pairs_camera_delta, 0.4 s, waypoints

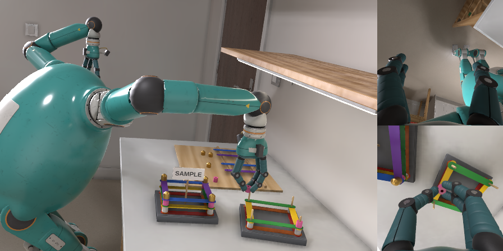R 165 169 1139, -8 96 27, 93 -3 38, 5, tips 0 -11 145, 12 11 146, -12 11 146. L -440 -215 1842, -11 97 24, 57 26 -78, 126, tips 0 75 145, 12 -74 147, -12 -74 147. Base. Camera 537, 11 -96 -25

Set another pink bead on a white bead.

R: position x=+11 y=+22 z=-78 rotation rx=-0.3 ry=+0.0 rz=-0.1 grip=-5 thumb thumb_x=+0 thumb_y=+7 thumb_z=-3 index index_x=+0 index_y=-5 index_z=-2 middle middle_x=+0 middle_y=-6 middle_z=-2 | L: position x=+0 y=+0 z=+0 | base forward=+0 left=+0 turn_left=+0.0
